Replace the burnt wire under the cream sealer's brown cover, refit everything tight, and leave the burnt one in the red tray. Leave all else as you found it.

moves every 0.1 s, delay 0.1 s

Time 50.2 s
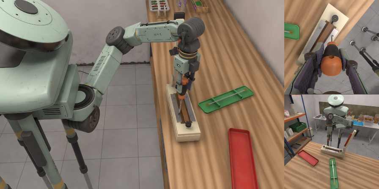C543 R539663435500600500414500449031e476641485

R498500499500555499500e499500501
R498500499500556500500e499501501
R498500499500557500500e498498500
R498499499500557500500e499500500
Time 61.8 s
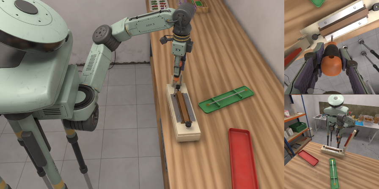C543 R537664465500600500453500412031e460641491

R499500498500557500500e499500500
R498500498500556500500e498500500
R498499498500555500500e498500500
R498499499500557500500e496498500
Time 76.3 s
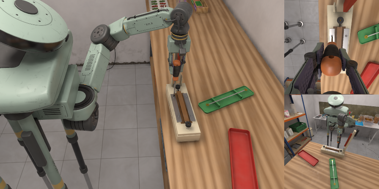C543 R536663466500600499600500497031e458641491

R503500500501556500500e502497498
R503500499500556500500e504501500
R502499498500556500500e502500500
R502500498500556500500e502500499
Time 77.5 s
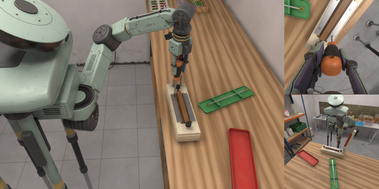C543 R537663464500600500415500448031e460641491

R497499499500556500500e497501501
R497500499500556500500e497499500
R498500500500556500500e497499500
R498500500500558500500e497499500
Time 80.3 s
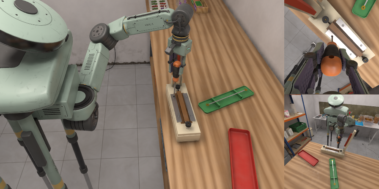C543 R536665466500600500581500442031e457639491

R498502499500442500500e497501501
R498501499500446500500e498502501
R499498499500466500500
R500494500500492500500
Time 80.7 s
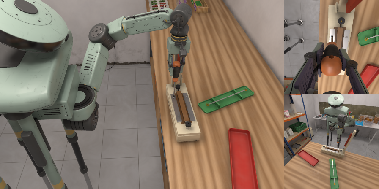C543 R535665466500600500598500521031e456640491

R501494501500522500500
R502497501500545500500e506506502
R503500501500555500500e503500500
R503499500500555499500e502501500
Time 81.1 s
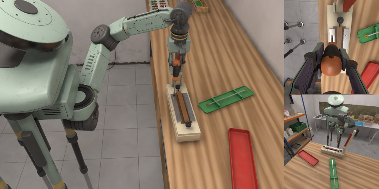C543 R536663466500600499600500496031e458641491

R502499500500557499500e501499499
R502500500501556500500e503500499
R502500498501557500500e502498499
R502500497500557500500e503499499
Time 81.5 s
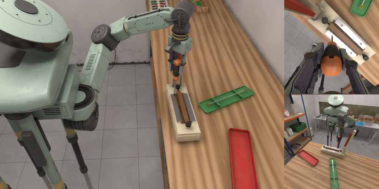C543 R537663466500600500555500416031e459641491

R501499498500556500500e502499499
R501500498500557500500e501499499
R501500498500556500500e502501500
R500500498500557500500e501498499
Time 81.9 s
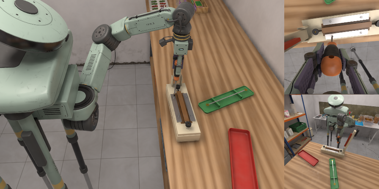C543 R538663465500600500483500401031e460640491

R499500498500556500500e501501500
R498499498500555500500e499500500
R499500498500557500500e499499500
R498500498500557500500e499501501
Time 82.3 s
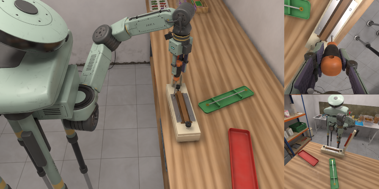C543 R537663464500600500415500448031e460641491

R498500499500557500500e498501501
R498499500500556500500e497499500
R497499500500557500500e497499500
R497500500500557500500e496499500
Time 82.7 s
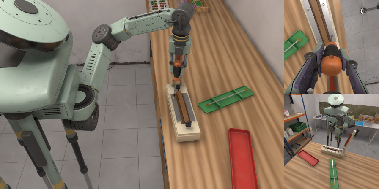C543 R536663464500600500405500531031e460641491

R498500500500556500500e498503502
R498500501500552500500e497498500
R499500501500533500500e496495499
hold
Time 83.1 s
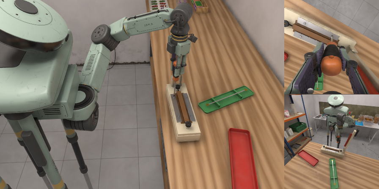C543 R535663464500600500459500591031e458640491

hold
R500500500500500500500
R500500500
R500504500
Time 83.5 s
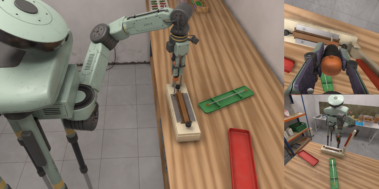C543 R535663464500600500469500595031e458640491

R500508500500496500500
R501506499500476500500
R502502499500455500500e498495498
R502502499500446500500e501500499
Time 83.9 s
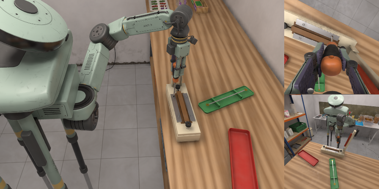C543 R535665464500600500447500584031e457640491

R503502499500443500500e502502500
R503502500500443500500e502501500
R503502501499443500500e501501500
R503502501499444499500e500500500
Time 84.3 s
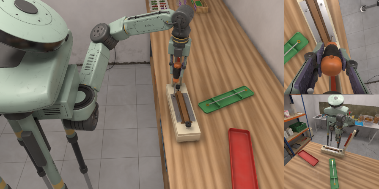C543 R536665464500600500401500515031e458639491

R503502501500444500500e500500500
R502502501500444500500e501501501
R502502502500442499500e501502501
R501502502500443499500e499502501
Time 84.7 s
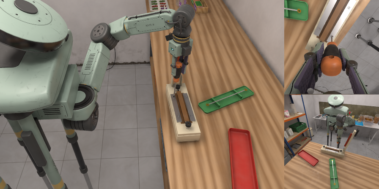C543 R537665464499600500423500436031e458639490

R501502503500442499500e499502501
R501502503500442499500e498501501
R500502503500444500500e498501501
R500502502500443499500e497501501
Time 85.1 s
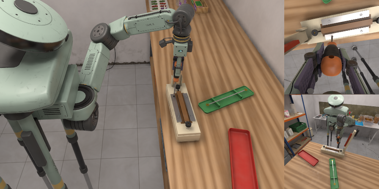C543 R537665465499600500509500400031e458639490

R499502502500442499500e497502502
R499502502500443500500e498503502
R498502501500442500500e498503502
R498502501500443500500e497503502
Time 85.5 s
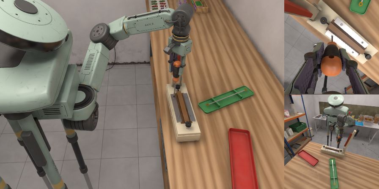C543 R536665466500600500581500442031e458639491

R498502500500443500500e497503502
R498502500500443500500e497502501
R498502499500448500500e497502501
R499500499500467500500
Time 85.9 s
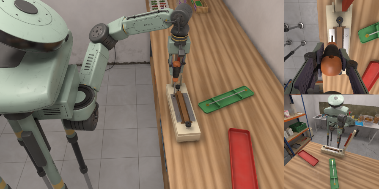C543 R535665466500600500598500522031e457640491

R500499500
R500496500
R500494500500501500500
R501492500501509500500
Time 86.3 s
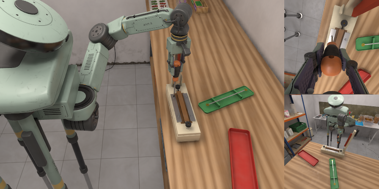C543 R535663466500600500595500531031e457639491

R502492499500519500500e505500499
R504495499500532500500e508504501
R505498499500543500500e507504501
R506500499500550500500e507503500
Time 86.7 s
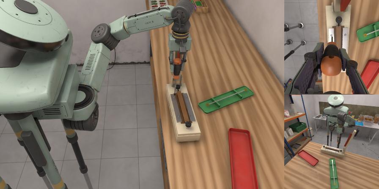C543 R537661466500600500600500495031e459639491

R506500499500553500500e504497497
R506500499500552499500e505501499
R506500499500554499500e505499498
R506500499500554500500e507503499
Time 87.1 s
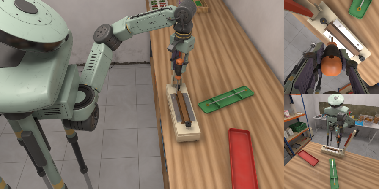C543 R539661465500600500566500425031e462640490

R506499499500553500500e511507500
R506500499500554500500e509506500
R506500499501554500500e506501499
R506500499501553500500e505500498
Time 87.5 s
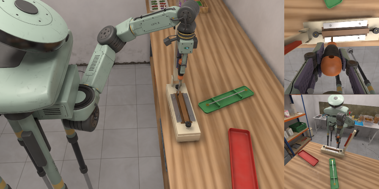C543 R542661465500600500491500400031e465642490

R506500499500554500500e505500498
R506500499500553500500e505500498
R506500499500554500500e505499498
R506500499500554500500e505499498
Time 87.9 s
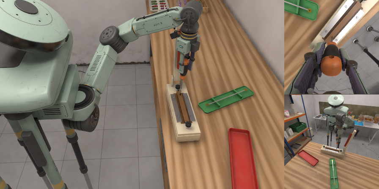C543 R545661464500600500415500447031e468642489

R506500499500553500500e505500498
R506500499500553499500e505500498
R506499499500554499500e505500498
R505499499500553500500e505499498
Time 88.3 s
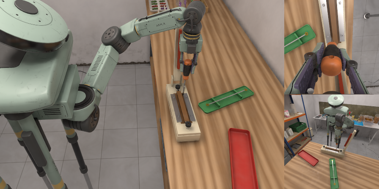C543 R547661464500600500401500515031e470642488

R505500499500553500500e505499498
R506500499500552500500e505498497
R506500499500546500500e504501498
R504502499500536500500e504504500
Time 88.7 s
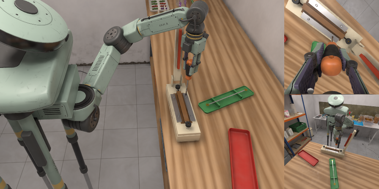C543 R550661463500600500440500580031e472641487

R502505500500525500500e502504501
R501504500500513500500
hold
hold
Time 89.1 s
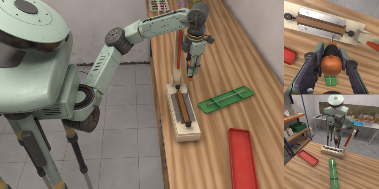C543 R551663463500600500469500595031e474643487

R499501504
R498503507
R498503505500500499500e494499502
R499503501e494494500
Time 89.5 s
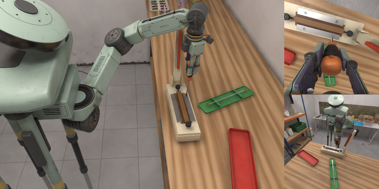C543 R550664465500600500469500595031e472643488

R500505500e495495500
R501506500500496500500e495494499
R501504499500476500500e495490497
R502503498500455500500e495490497
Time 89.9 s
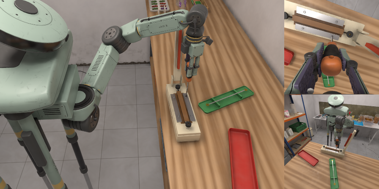C543 R550665465500600500462500592031e471641487

R503503499500446500500
R504503499499443500500
R504502500499443500500e495487494
R504502500500443499500e496490495
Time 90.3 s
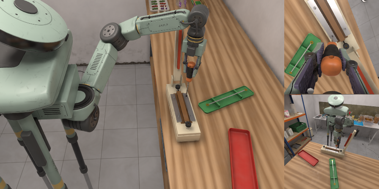C543 R551665465499600500404499527031e469634485

R504503500500442499500e501502500
R504502501500443499500
R503501502500443499500e500501501
R503501502500442498500
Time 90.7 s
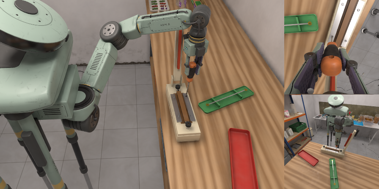C543 R552666465499600501412499453031e470634484

R503501503500444498500e498501502
R502501503500444498500
R501501503500444498500e497502502
R500501503500444498500
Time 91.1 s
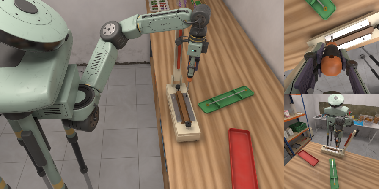C543 R553666466499600500479500402031e470633484

R500501503500445499500e498505504
R500501503500443499500e498505504
R499501502500444499500e497504503
R498501502501443499500
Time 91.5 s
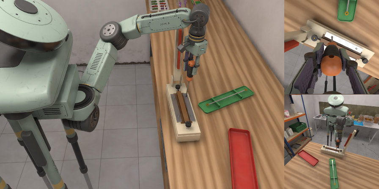C543 R552666467499600500559500419031e470634484

R498501501501443499500e497501502
R498501500500444499500e498506505
R498501499500444499500e496503503
R498501499500447499500e497505504
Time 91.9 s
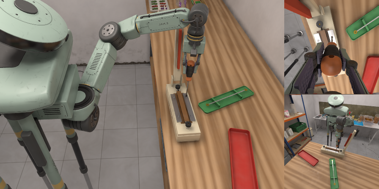C543 R551666468499600500600501492031e469635485

R499501499500467499500
R500501500500489499500e500505503
hold
R501501500500500499500
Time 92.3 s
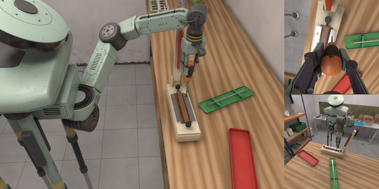C543 R550666467499600500595501531031e468636486

hold
hold
R501497500
R501494501500505499500
R501494502500524498500
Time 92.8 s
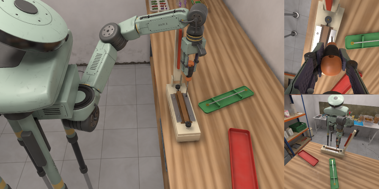C543 R551665467499600500595501531031e469637486

R502497502500545499500e507510503
R503499501501555500500
R503499500501555500500e510512502
R503500499500557500500e505501499
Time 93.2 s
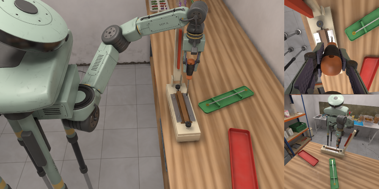C543 R551664468501600500597499476031e471640487

R504500499500557501500e504498497
R503500498501556500500e504500498
R503500498501556500500e502500499
R502499497500557500500e504503500
